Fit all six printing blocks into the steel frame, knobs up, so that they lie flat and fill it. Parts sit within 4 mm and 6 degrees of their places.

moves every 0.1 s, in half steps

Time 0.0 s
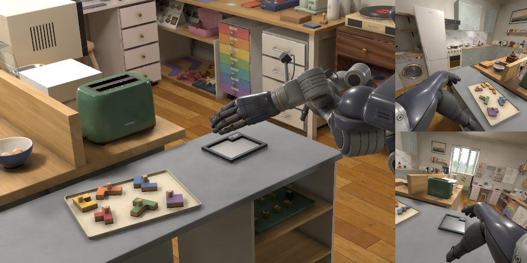C524 R565701741442581500450465579096t515488623i521606624m504606625r487607622l472604602e649734703 L514667639457574553589522540096t515512623i521394624m504394625r487393622l472396602e579672685

R502498498 L502498498
B502502503
B508507510
B516514519
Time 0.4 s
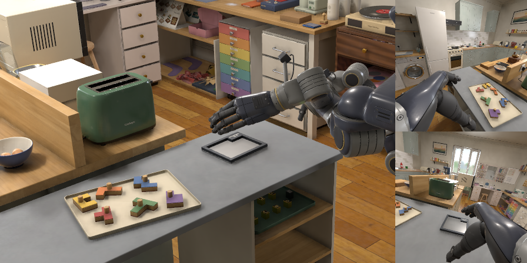C524 R561700740441581498448464578096t515488623i521606624m504606625r487607622l472604602e646734704 L512666637456573552588523542096t515512623i521394624m504394625r487393622l472396602e576672685

L492504499 B523522529
B530529538
B536535545
B540540551
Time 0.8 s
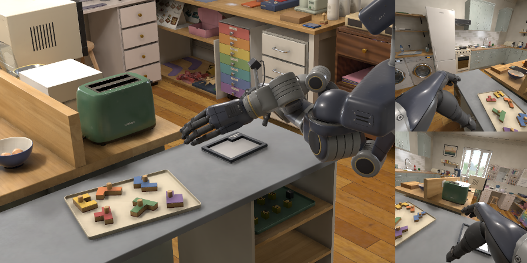C524 R527701731442581491439465571096t515488623i521606624m504606625r487607622l472604602e620734706 L491667624450574546582522553096t515512623i521394624m504394625r487393622l472396602e553672679

B543543556
B545545560
B546547561
B546547561
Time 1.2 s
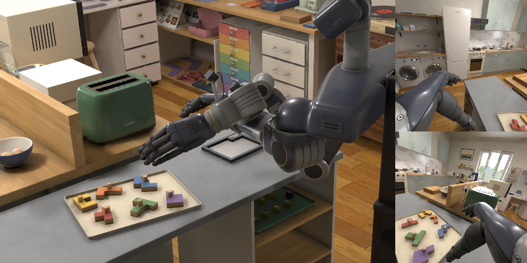C524 R482701711445581481427465559096t515488623i521606624m504606625r487607622l472604602e579734703 L466667599443574536571522567096t515512623i521394624m504394625r487393622l472396602e518672665

B546545559
B543543556
B539539551
B534534545
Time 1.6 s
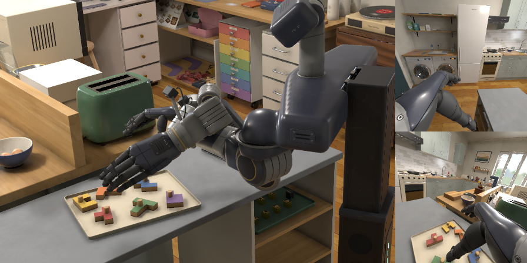C524 R445701685449582472418465546096t515488623i521606624m504606625r487607622l472604602e540734693 L447668572438574527559522577096t515512623i521394624m504394625r487393622l472396602e486672645

B529527537
B522521528
B515514519
B507507509
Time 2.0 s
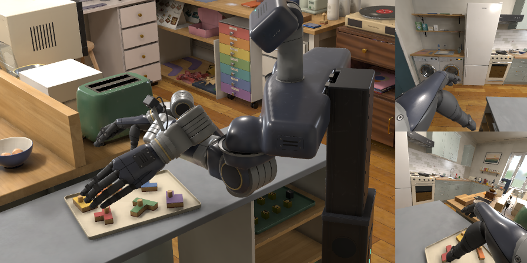C524 R429701671451582469415465540096t515488623i521606624m504606625r487607622l472604602e521734685 L440668558436574522553522582096t515512623i521394624m504394625r487393622l472396602e471672633

R506498503
hold
hold
hold
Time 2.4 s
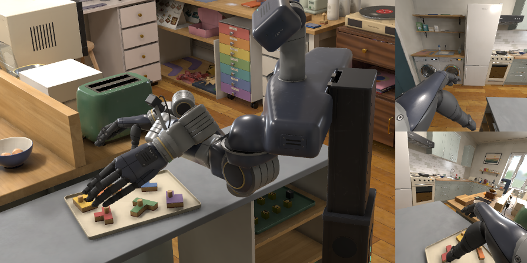C524 R430701672451581468415465540096t515488623i521606624m504606625r487607622l472604602e520734685 L442667559436573521553522582096t515512623i521394624m504394625r487393622l472396602e471672632

hold
hold
hold
hold
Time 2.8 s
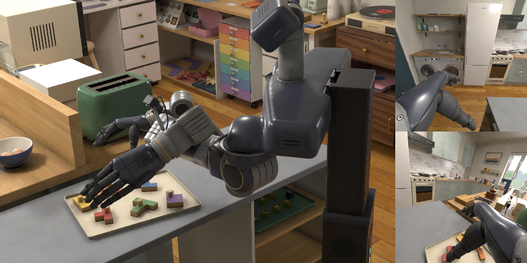C524 R429701672451581468415465540096t515488623i521606624m504606625r487607622l472604602e520734685 L441667559436574522553522582096t515512623i521394624m504394625r487393622l472396602e471672632

hold
Ri499500500m500490500r500497501
Ri497500500m500466493r500476499l501488505
Ri495500500m501445471r501442481l505457504
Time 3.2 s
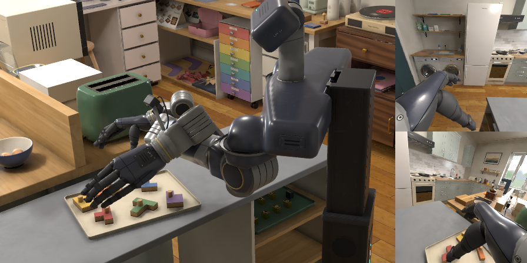C524 R429701672451581468415465540092t515488623i519606624m504584623r487592622l472598605e520734685 L441667559436574522553522582096t515512623i521394624m504394625r487393622l472396602e471672632

Ri495500500m502450457r502439455l507437481
Rm502471461r502460450l506449455
Rm501491479l502477457
Rm501498492r501499488l500497475
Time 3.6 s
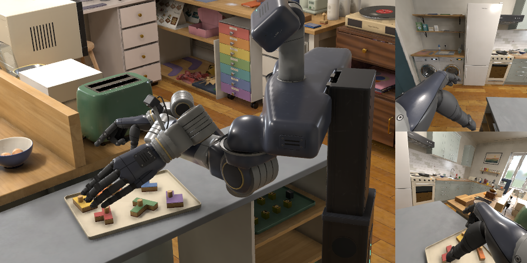C524 R429701672451581468415465540072t515488623i515605624m506544579r489540572l478538565e520734685 L441667559436574522553522582096t515512623i521394624m504394625r487393622l472396602e471672632

Rm500500494l500500494
Rr501501495l501500496
hold
Rr500500498l501500498
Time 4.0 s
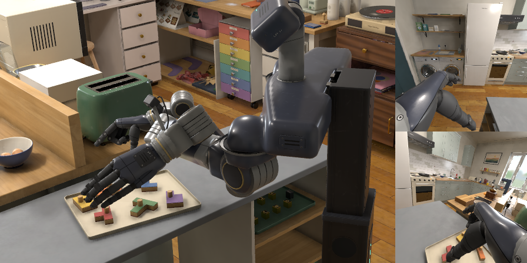C524 R429701672451581468415465540072t515488623i515605624m506544574r490540567l479539560e520734685 L441667559436574522553522582096t515512623i521394624m504394625r487393622l472396602e471672632

Rr500500499l500500499
R500502500t500505502i500489502
R492508505498500498500t500512502i500483502
R483518510496500496500t500511501i500484501
R473526516493500495500t500512500i500489500
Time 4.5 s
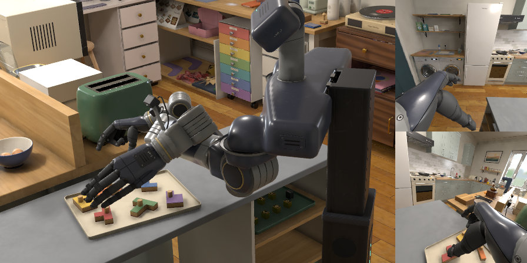C524 R428702672452582467415466540058t515495625i515592626m506544574r490540566l479539559e520734685 L441667559436574522553522582096t515512623i521394624m504394625r487393622l472396602e471672632

R468532519493500493500t500509500i500489500
R466534519493502493500t500511500i500488500
R468534519493502493500t500512500i500489500
R468532519493502493500t500510500i500495500
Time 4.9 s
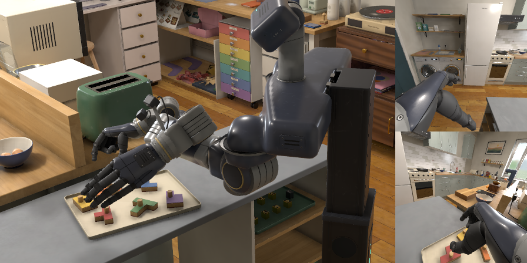C524 R420711677457583463413474542035t515510625i515577626m506544574r490540566l479539559e519733686 L441667559436574522553522582096t515512623i521394624m504394625r487393622l472396602e471672632

R468532519493500493500t500510500i500495500
R468534519493500493500t500509500i500496500
R466534519493502493500t500503499i500492499m500500499r500500499
R466534519493502493500i500498500m500499500r499500500
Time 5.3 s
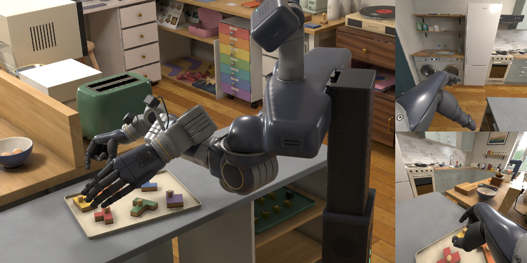C524 R412719681463583459412482544022t515521625i515571625m506544574r490540566l479539559e516731687 L441667559436574522553522582096t515512623i521394624m504394625r487393622l472396602e471672632

R467532517491502493500t500503499i500496499m500499500
R468534519491502493500t501513498i501489497m500500498r500500498l500501498
R468534519493500495500t500503501i500502500m500501500r501500500l500501500
R470534519493500493500
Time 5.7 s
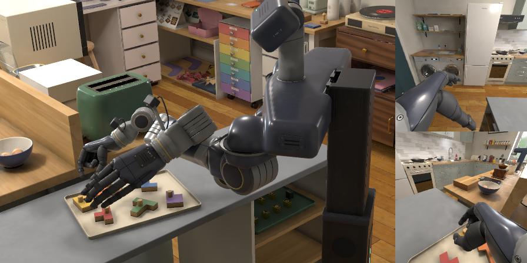C524 R404726685467582454411490545011t516528623i516563624m506543572r490540565l478539558e512728689 L441667559436574522553522582096t515512623i521394624m504394625r487393622l472396602e471672632

R469534517493502493500t499495501i499508502r500500501
R469538517493502493500m500500501
R473538514493500495500
R479534512496502496500
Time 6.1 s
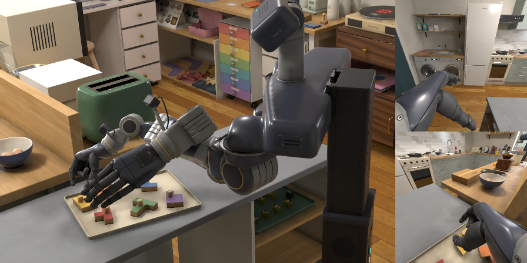C524 R397735688472581449411498546020t515523624i515571626m506544574r490540566l478540559e507724690 L441667559436574522553522582096t515512623i521394624m504394625r487393622l472396602e471672632

R487530509498502496500
R494522505
R500514502
R502508500
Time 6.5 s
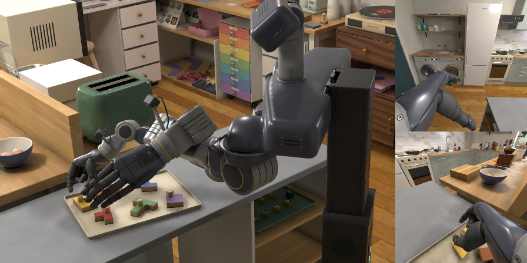C524 R395740690473581449411500546020t515523624i515571626m506544574r490540566l478540559e506723690 L441667559436574522553522582096t515512623i521394624m504394625r487393622l472396602e471672632

R502502498
hold
hold
R502498500
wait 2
R504496500
hold
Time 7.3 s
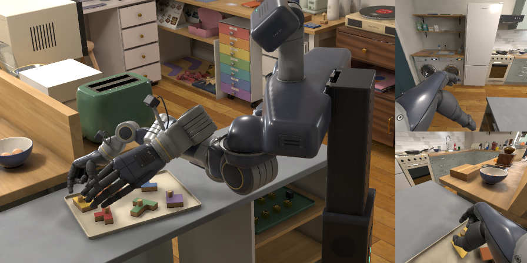C524 R395741690473581449411500546020t515523624i515571626m506544574r490540566l478540559e507723690 L441667559436574522553522582096t515512623i521394624m504394625r487393622l472396602e471672632

hold
R504498504
R505498508
R507496509498502500500
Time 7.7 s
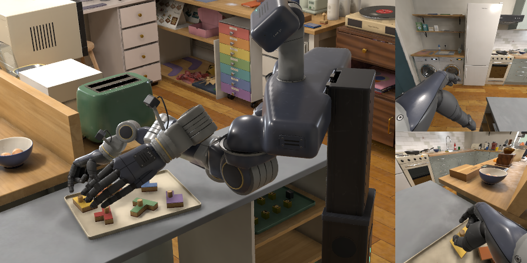C524 R396740691473581449411500546020t515523624i515571626m506544574r490540566l478540559e507724691 L441667559436574522553522582096t515512623i521394624m504394625r487393622l472396602e471672632

R507496511
R505498510
R505500506
hold
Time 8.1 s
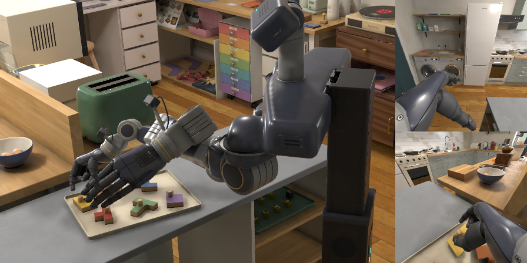C524 R396740693472581448412500547020t515523624i515571626m506544574r490540566l478540559e507724691 L441667559436574522553522582096t515512623i521394624m504394625r487393622l472396602e471672632

hold
hold
R500510498502500500500t500505500i500494500
R500522498
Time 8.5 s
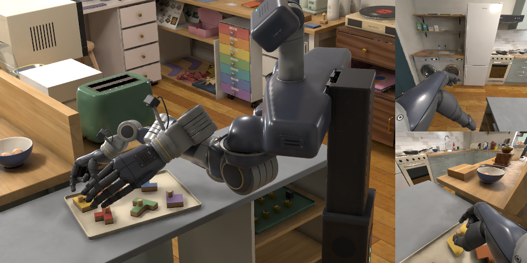C524 R396742693473581449412500547017t515525624i515569626m506544574r490540566l478540559e507724691 L441667559436574522553522582096t515512623i521394624m504394625r487393622l472396602e471672632

R500528500t500505500i500494500
R500526500t500504500i500494500
R502522500t500504500i500494500
R502514500i500494500
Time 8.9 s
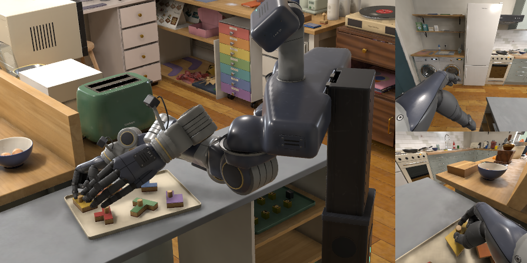C524 R396748693473581449412500547008t515530624i515562626m506544574r490540566l478540559e508725691 L441667559436574522553522582096t515512623i521394624m504394625r487393622l472396602e471672632

R502506500t500504500i501493500
R502502498t500504500i501493500
Rt500499500i501497499
Rt500504499i501494498m500500499
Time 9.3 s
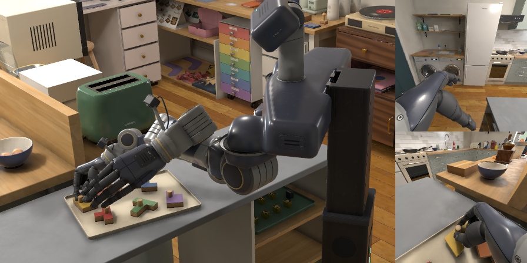C524 R396748693472581449412500547006t515530625i516558626m506544574r490540566l478540559e508725691 L441667559436574522553522582096t515512623i521394624m504394625r487393622l472396602e471672632

Rt501509497i502490496m500500497r500500497l501500498
Rt501512497
R502498500t501512497i501489497m500500497r500500497l501500497
R502488500m500500497r500500497
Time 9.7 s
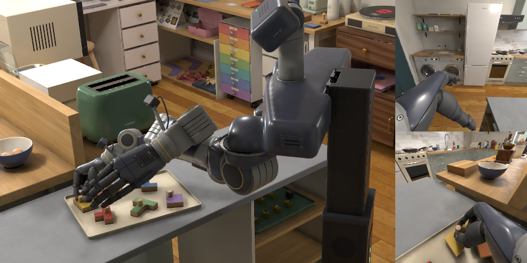C524 R396748693473581449412500547004t515532624i516558626m506544571r490540563l479540557e508725690 L441667559436574522553522582096t515512623i521394624m504394625r487393622l472396602e471672632

R502478500t501510497i501489496m500500497r500500497l500500498
R506462503500502500500t501510497m500500497r500500497l500500498
R515450509500506500500
R539446527500514500500m500500497r500500497l500501498
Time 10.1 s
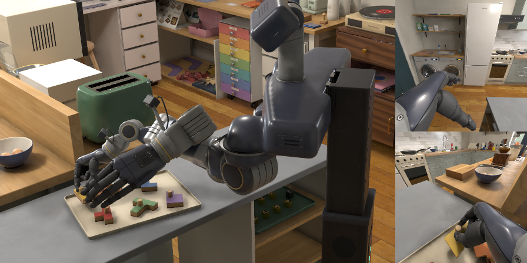C524 R398740694471582450413500550004t515531624i516557626m506544568r490540560l479540554e508725691 L441667559436574522553522582096t515512623i521394624m504394625r487393622l472396602e471672632

R567454548500522500500
R584470563500528500500
R590488566500528500500i502490497m500500497r500501498l500501498
R592498568500526500500
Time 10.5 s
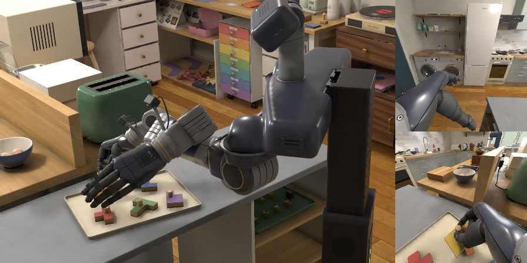C524 R416734708461581457425499567004t515531624i516557626m506544565r491540557l478541552e518732691 L441667559436574522553522582096t515512623i521394624m504394625r487393622l472396602e471672632

R592500566500526500500
R590500566498528500500m500501499r499502499
R590500566498528500500
R592502568500528500500
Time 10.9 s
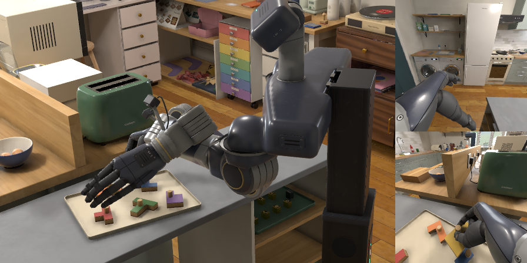C524 R435734724452581466441499581005t515531624i516557626m506545563r490542556l478542551e530738688 L441667559436574522553522582096t515512623i521394624m504394625r487393622l472396602e471672632

R590500566500528500500
R590500566500526500500
R590500566500526500500
R588500566500528500500
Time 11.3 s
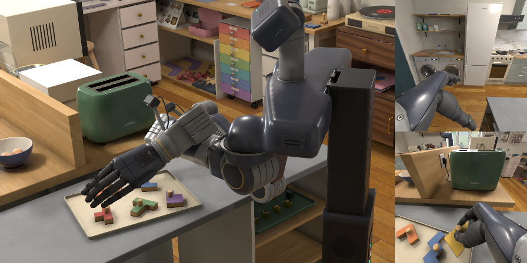C524 R454735739445580476459499591005t515531624i516557626m506545563r490542556l478542551e539741685 L441667559436574522553522582096t515512623i521394624m504394625r487393622l472396602e471672632

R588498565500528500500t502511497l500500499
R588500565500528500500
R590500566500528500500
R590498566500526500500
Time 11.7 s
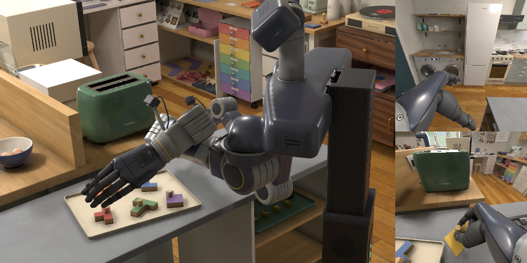C524 R473735754441580488480499598005t515531624i516557626m506545563r490542556l478542551e544742683 L441667559436574522553522582096t515512623i521394624m504394625r487393622l472396602e471672632

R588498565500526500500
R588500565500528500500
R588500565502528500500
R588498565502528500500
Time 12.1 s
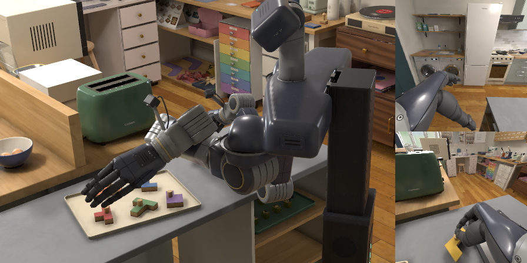C524 R492735770440580501500499600000t517539622i517550624m506545563r490542556l478542551e544742683 L441667559436574522553522582096t515512623i521394624m504394625r487393622l472396602e471672632

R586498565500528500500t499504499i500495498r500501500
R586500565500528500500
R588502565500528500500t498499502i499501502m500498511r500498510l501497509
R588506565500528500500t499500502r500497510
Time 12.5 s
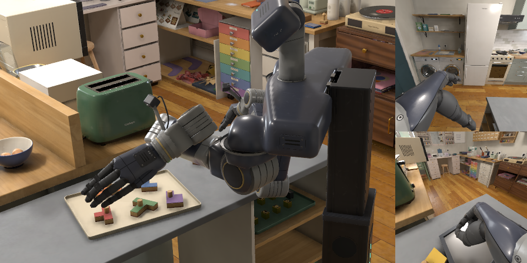C524 R511735785441580513521500598000t515538624i517551625m507543568r490541561l478539555e543741688 L441667559436574522553522582096t515512623i521394624m504394625r487393622l472396602e471672632

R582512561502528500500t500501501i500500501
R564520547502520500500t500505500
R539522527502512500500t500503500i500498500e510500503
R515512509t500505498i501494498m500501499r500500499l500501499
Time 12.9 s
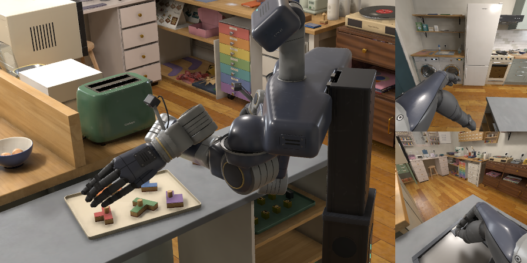C524 R523740794443580521533499594000t515539625i517552626m506543574r490540566l479539559e543740691 L441667559436574521553522582096t515512623i521394624m504394625r487393622l472396602e471672632

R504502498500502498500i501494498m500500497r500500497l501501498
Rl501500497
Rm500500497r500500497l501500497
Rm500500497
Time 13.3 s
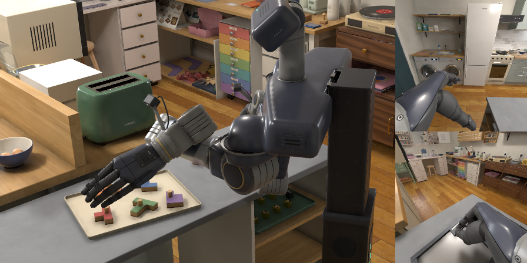C524 R523740794444580521534499594000t515539624i517550625m507543570r490540562l479539556e543740691 L441667559436574521553522582096t515512623i521394624m504394625r487393622l472396602e471672632

R493498487500492500500t500502500i500499500m500500499r500501499
R479496466500478500500t500494500i499508501m500500502r500500501l500500501
R463496445500462500500t500486501i499512500m500500504r500500502l500500502
R447496426500450498500t500484500i498519500m500500504
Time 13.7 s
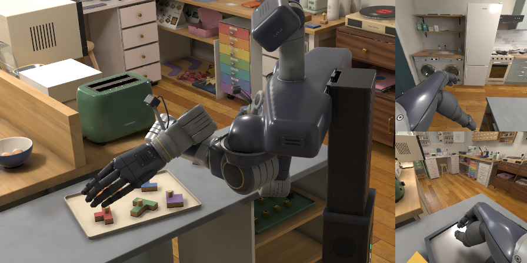C524 R516740785441581509513499599005t515531625i516558626m507543572r490540563l479539557e545741689 L441667559436574521553522582096t515512623i521394624m504394625r487393622l472396602e471672632

R438494417500442498500r500500502l500500502
R436494413500440498500i499510500r500500502l500500502
R436494415500440500500r500500502
R434494413500438500500
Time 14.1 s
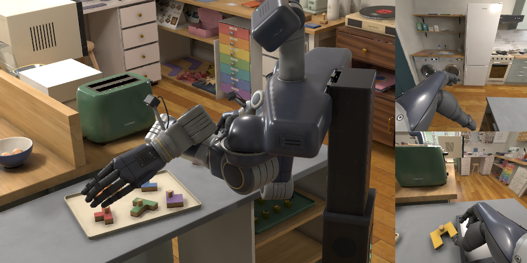C524 R502739766444581483469499595020t515522624i515571626m507543574r490540566l479539559e546741686 L441667559436574521553522582096t515512623i521394624m504394625r487393622l472396602e471672632

R434494413500438498500
R434494413500440498500
R432494414500440500500
R434494413500440500500
